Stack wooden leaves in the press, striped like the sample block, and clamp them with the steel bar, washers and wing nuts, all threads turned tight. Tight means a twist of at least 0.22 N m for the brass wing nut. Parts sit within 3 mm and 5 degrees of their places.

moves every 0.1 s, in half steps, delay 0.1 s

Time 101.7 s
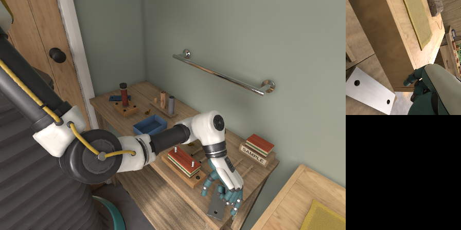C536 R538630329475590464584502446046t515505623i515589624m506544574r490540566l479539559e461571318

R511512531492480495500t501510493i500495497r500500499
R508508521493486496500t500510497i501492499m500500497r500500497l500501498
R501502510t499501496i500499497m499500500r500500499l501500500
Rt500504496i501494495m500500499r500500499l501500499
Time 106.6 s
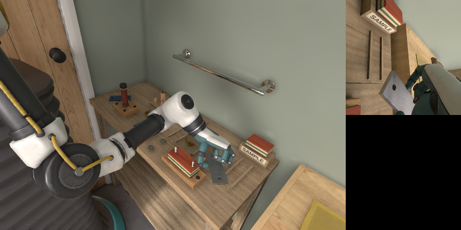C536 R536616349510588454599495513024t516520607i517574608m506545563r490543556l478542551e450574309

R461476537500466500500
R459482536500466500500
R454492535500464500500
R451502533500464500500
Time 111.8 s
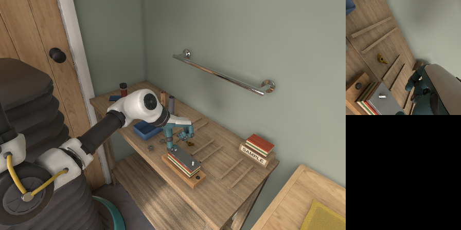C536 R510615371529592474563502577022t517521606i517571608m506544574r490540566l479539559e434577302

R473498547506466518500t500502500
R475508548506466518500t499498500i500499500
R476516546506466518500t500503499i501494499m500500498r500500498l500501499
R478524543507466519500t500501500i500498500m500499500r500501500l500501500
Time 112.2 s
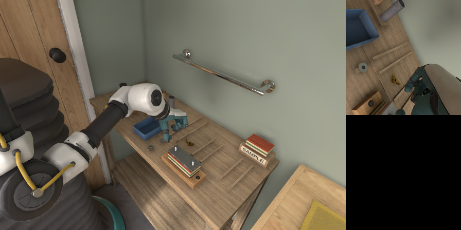C536 R504616381522596485541505591020t516522607i517570607m506544574r490540566l479539559e438577304

R481528542507466519500i500502500m500500501r500500501l500500501
R481530542508466517500m500500501r500500501
R482530540508468517500
R482534536510468518500
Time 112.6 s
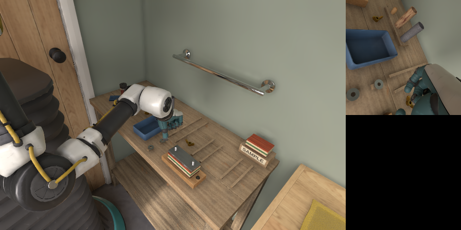C536 R500623390512599494517504599018t517524607i517570607m506543574r490540566l478539560e442577309

R483532534511468516500
R485528528510472514500
R486522522507478511500
R490512513505486508500
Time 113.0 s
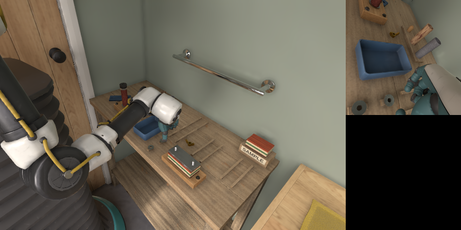C536 R496630397502600502495498600018t517524607i517570607m506543574r490540566l478539560e447577314

hold
hold
hold
hold
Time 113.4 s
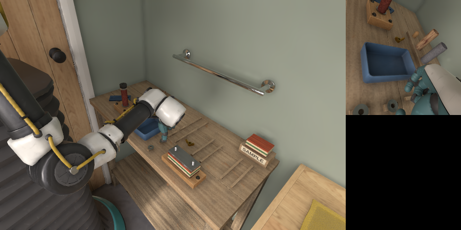C536 R496631398499600504491496600018t517524607i517570607m506543574r490540566l478539560e447577314

hold
R500498500
hold
R498498499
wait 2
R497512501498500499500
R497526501
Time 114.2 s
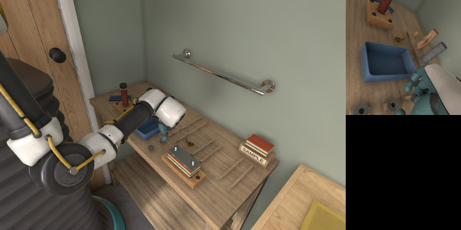C536 R496632398499600504491496600018t517524607i517570607m506543574r490540566l478539560e447577315

R497530501
R500528500
R500522500
R499516502
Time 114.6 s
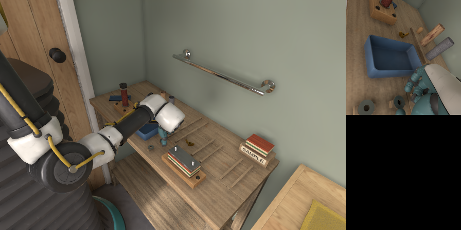C536 R496638398499600503491497600018t517524607i517570607m506543574r490540566l478539560e446578317

R499508502
hold
hold
Rt501505500i500495500
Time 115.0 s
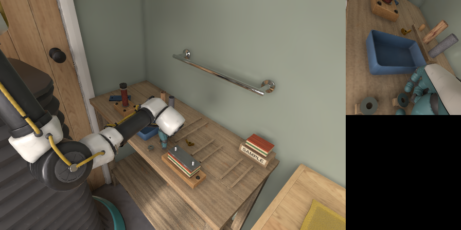C536 R496640398499600503491497600018t517524607i517570607m506543574r490540566l478539560e445578317

hold
hold
Ri500495500
Rt500501500
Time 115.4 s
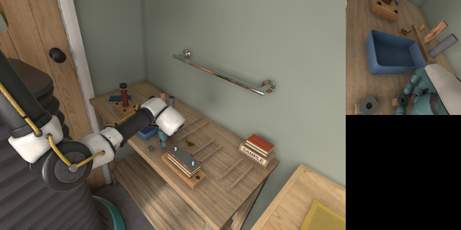C536 R496640398499600503491497600011t517529607i517565608m506543574r490540566l478539560e445578317

Rt500502500i501495500
Rt500501500i500499500
Rt500501499i500498499m500500499r500500499l501500499
Rt500502498i500496498m500500497r500500497l501500497
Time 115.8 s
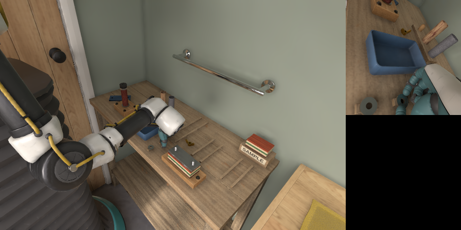C536 R496640398499600503491497600009t517529607i518563608m506543574r490540566l479539560e445578317

Rm500500497
Rt500504499i501495498m500500497r500500497l501500497
Rm500500497r500500497l500500497
Rm500500497r500500497
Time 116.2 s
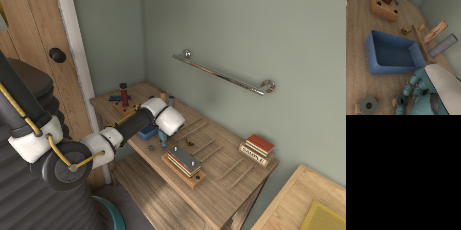C536 R496640398499600503491497600009t518529607i518563608m506543570r490540562l479539556e445578317

R497496501m500500497r500500497l500500498
R497488501
R499478502m500500497r500501498l500501498
R502460501501498498500
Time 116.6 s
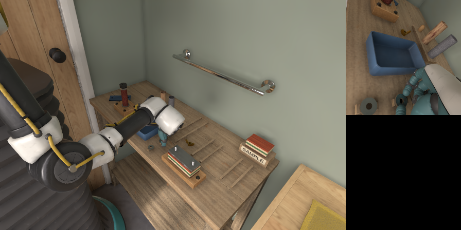C536 R496638398499600503491497600008t518530607i518562608m506543566r490540559l479539553e446578316

R504444500500494500500
R516432493497484501500t500504498i501495498m500501499r499501499l500501499
R529426487496472502500
R542428474496466502500
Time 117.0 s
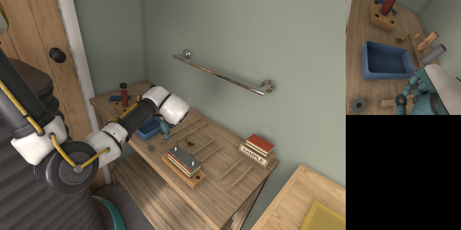C536 R499625396499600502480498598008t518530607i518562608m506544564r490541558l478541552e454574313

R550440458496464502500
R556456441497466501500
R557466427499468502500
R555478416499470502500
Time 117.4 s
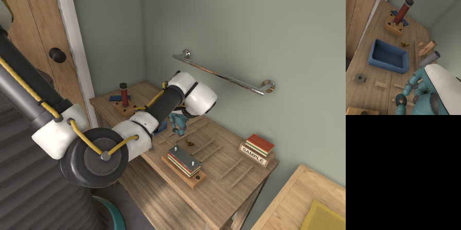C536 R511616384498600499456500590008t518530607i518562608m506544564r490541558l478541552e470561307

R549488410502470501500
R537502410502474501500
R530510410503476499500
R520518427504480500500
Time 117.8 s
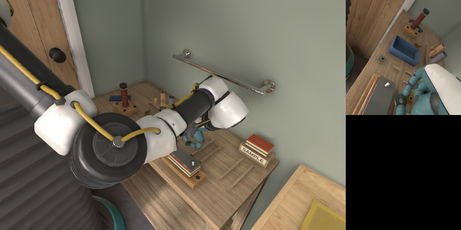C536 R520616365498600501439498579008t518530607i518562608m506544564r490541558l478541552e477550300

R511518445503486499500
R502512471
R499502490500498500500
hold
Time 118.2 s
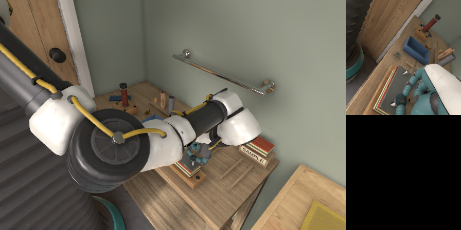C536 R522619357498600502434497575008t518530607i518562608m506544564r490541558l478541552e478548298

hold
hold
hold
R498504503496500500500
R500512504492500497500
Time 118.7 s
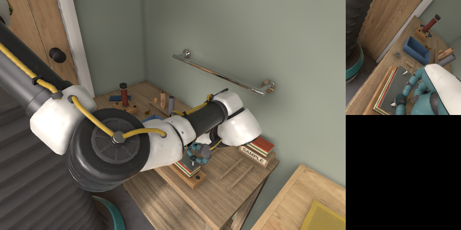C536 R522619357498600501434498575008t518530607i518562608m506544564r490541558l478541552e478549299

R497514505
R498510503
R497508501
R498508499
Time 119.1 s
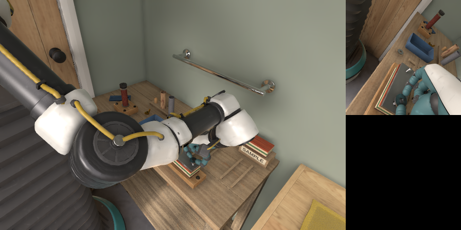C536 R522623358499600499434500575008t518530607i518562608m506544564r490541558l478541552e477552302

hold
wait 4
R497496501
hold
hold
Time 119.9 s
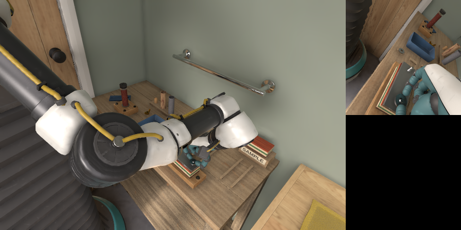C536 R522623358499600499434500575008t518530607i518562608m506544564r490541558l478541552e477553302

R497504501
R497512501t500503498i500496498r500501500
R496510502t500501500i500499500
Rt500499500i500501500r500499500
Rt500496500i500503500r500499500
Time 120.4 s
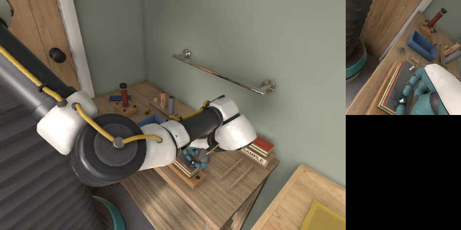C536 R522625358499600499434500575008t518530607i518562608m506544564r490542558l478541552e476554303

Rt500494500i500506500
Rt499494501i499507500m500499504r500500503l501498502
Rt499497500m500499507r500500504l500498505
Rm500499507l500499505
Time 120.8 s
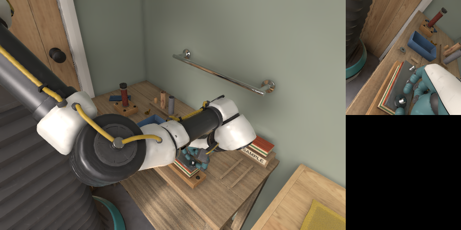C536 R522625358499600499434500575018t517523608i517569608m506544567r490541559l479540553e476554303

Rt500500499m500500505r500500502
Rm500500503r500500502l501500502
Rr500500502l501500502
Rr500500502
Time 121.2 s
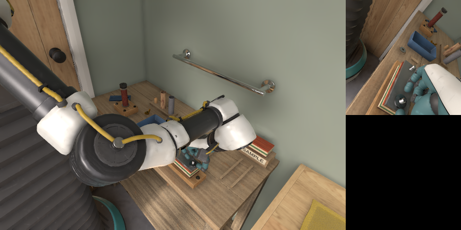C536 R522625358499600499434500575018t517523607i517570608m506543574r490541564l479539559e476554303

Rm500500501r500500502l500500502
R497494501l500500501
R497478501
R495460504500498500500r500499501
R479450522499494502500
R459450543499488502500
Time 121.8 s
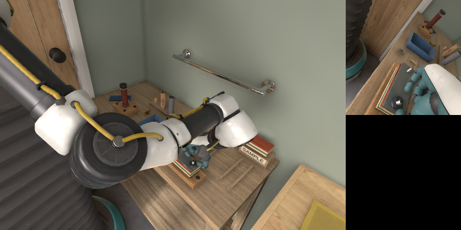C536 R521620358499600499433500574018t517523607i517570608m506543574r490540566l479539560e477551300

R439462561499484502500
R427478568499482502500
R422492569499482502500t500501500
R419500565502482501500
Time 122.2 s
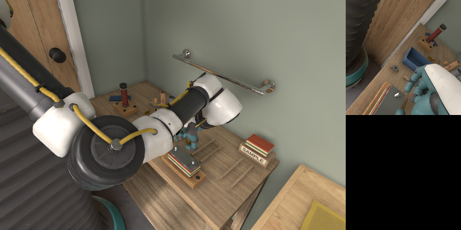C536 R508614371498600498425500566018t517523607i517570608m506543574r490540566l479539560e473558304

R417512561502484501500
R419526558503486499500
R432546549504486500500
R446560537504488500500
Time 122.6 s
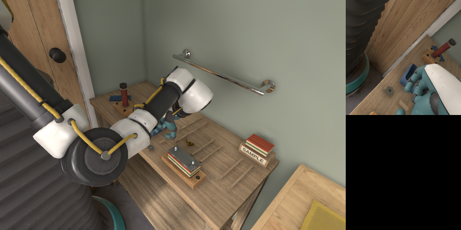C536 R491619384498600499418499557018t517524607i517570608m506543574r490540566l479539560e461570315

R462560523503490502500
R473550514502492501500
R487528506
R494508501
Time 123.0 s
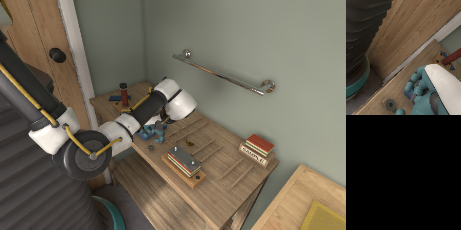C536 R484631388497600501414497551018t517524607i517570608m506543574r490540566l479539560e454576322

hold
hold
R500512500503500499500
R502526501
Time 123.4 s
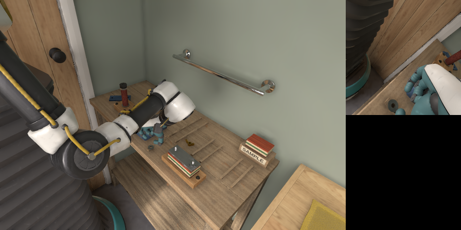C536 R484632388497600502414497551018t517524607i517570608m506543574r490540566l479539560e453576322

R502532501
R499528502
R497522501
R497516501
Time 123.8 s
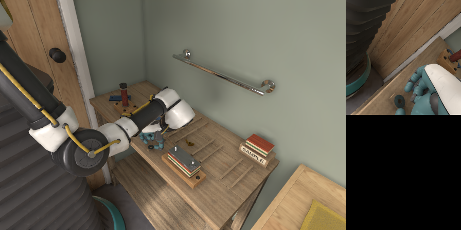C536 R484639388497600502414496551018t517524607i517570608m506543574r490540566l479539560e452576325

R499508502
hold
hold
Rt501505500i501495500
R498498499
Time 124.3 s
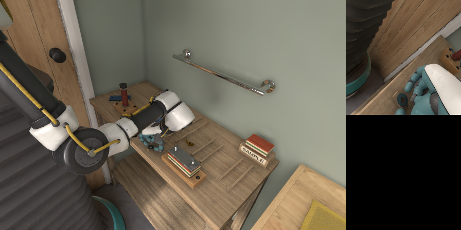C536 R484640388497600502414496551017t517524607i517570608m506543574r490540566l479539560e452577326

Rt500504500i500495500
Ri500495500
Rt500501500i501495500
Rt500502500i501494500
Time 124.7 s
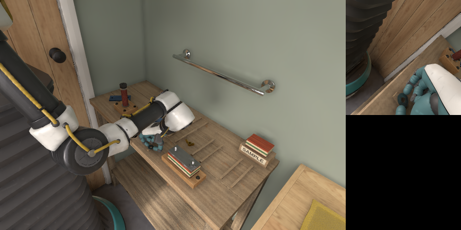C536 R484640388497600502414496551009t517529607i518563608m506543574r490540566l479539560e452577326

Rt500499499i500499499
Rt500502498i500497498m500500498r500500499l500500499
Rt500503498m500500497r500500497l501500497
Rt501504499i501496499m500500497
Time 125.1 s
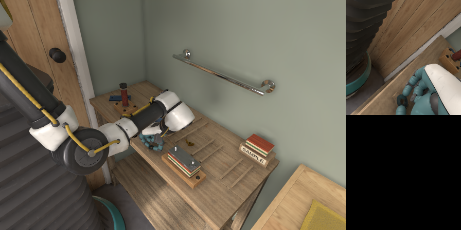C536 R484640388497600502414496551009t517529606i518562608m506543573r490540565l478539559e452577326

Ri501495498m500500497r500500497l501501497
Rt500503499m500500497r500500497
R497498501m500500497l500500498
R497496501m500500497r500500497l500500498
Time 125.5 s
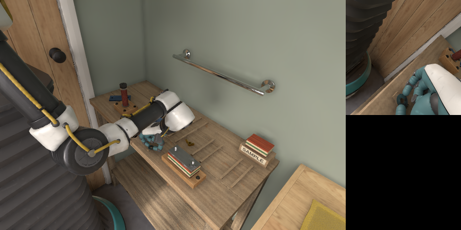C536 R484640388497600502414497551008t518530607i518562608m506543569r490540561l479540555e452577325

R497488501
R497478501m500500497r500501498l500501498
R500460500500502500500
R504442500500504500500
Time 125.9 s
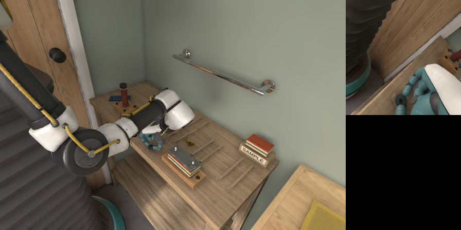C536 R484637388497600502414496551008t518530607i518562608m506543566r490540559l479540553e453576323

R518426494500510500500t500503498m500501499r500501499l500501499
R531418489500516500500
R548420476500520500500
R561434463500522500500
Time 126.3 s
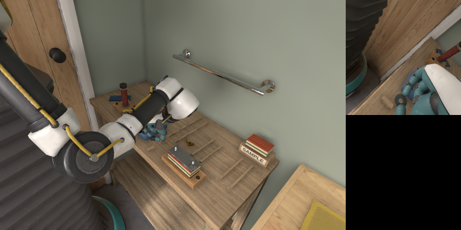C536 R489622386498600502419497558008t518530607i518562608m506544564r490541558l478541552e462569313

R570462452500524500500
R572488446499524502500
R557512453500522500500
R539522468502516501500
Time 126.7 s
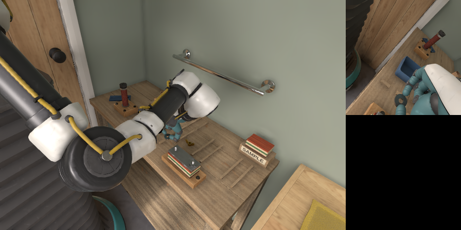C536 R504616376498600502430497571008t518530607i518562608m506544564r490542558l478541552e472558302

R518516483
R506504494501502498500
hold
hold
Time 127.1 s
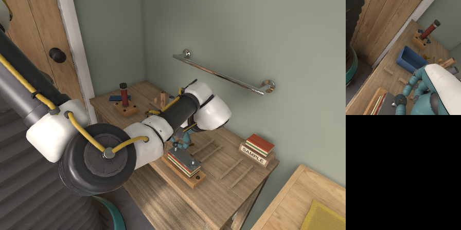C536 R508619373498600504434496575008t518530607i518562608m506544564r490542558l478541552e472556301

R500500504491500506500
R500502507484500511500
R499500509481500512500
R499500506484500511500
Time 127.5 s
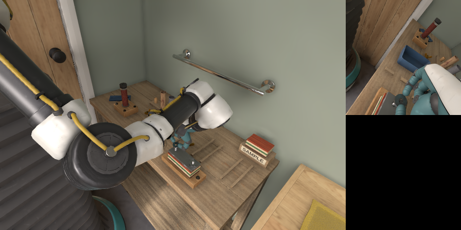C536 R508620373493600496434498575008t518530607i518562608m506544564r490542558l478541552e472560308

R499498506489500507500
hold
hold
hold
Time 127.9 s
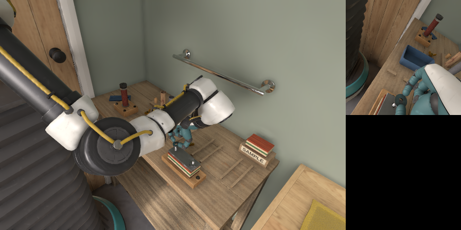C536 R508620374488599489434500575008t518530607i518562608m506544564r490542558l478541552e472562312

R499502497
R499506497
R498508499
R497506501
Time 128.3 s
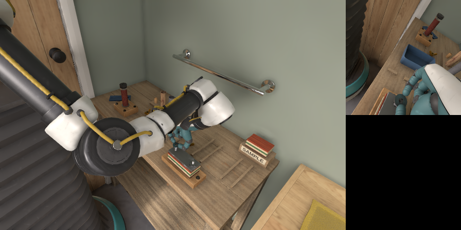C536 R508621373488599489434500575008t518530607i518562608m506544564r490542558l478541552e472562313

R497506501
R497506501
hold
hold
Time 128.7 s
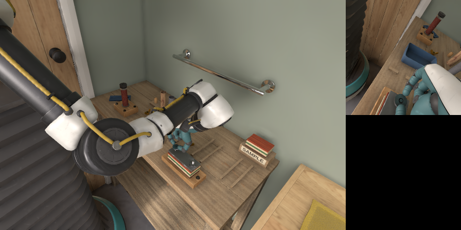C536 R508623373489599489434500575008t518530607i518562608m506544564r490542558l478541552e471563314

hold
R500506500
R498514499t499502498i500496498r500501500
R497510501t500501500i500499500r500501500
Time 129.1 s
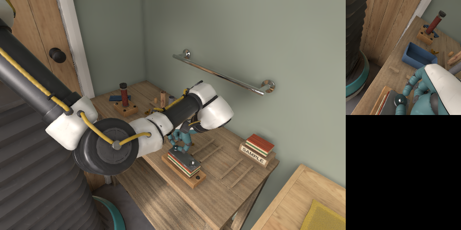C536 R508625373488599489434500575008t518530607i518562608m506544564r490542558l478541552e471563315

R497502501t500499500i500501500r500499500
Rt500496501i500503500r500499500
Rt500494501i500505500
Rt499494500i499508500m500499504r500500503l500500502
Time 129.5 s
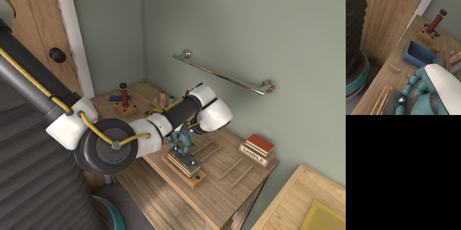C536 R508626373489599489434500575013t518526608i518565608m506544564r490541558l478541552e470564315

Rt499497499i499506499m500500506r500500504l500500503
Ri499503499m500500506r500499503l500499504
Rm500500506r500500502l501498505
Rr500500502l501498503
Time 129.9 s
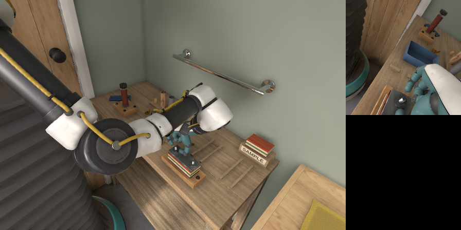C536 R508626373489599489434500575019t517523607i517571608m506544571r491541562l478540557e470564315

Rl501499503
Rm500500501r499500502
Rr499500502l500500501
R499494502r500500502
R499476502
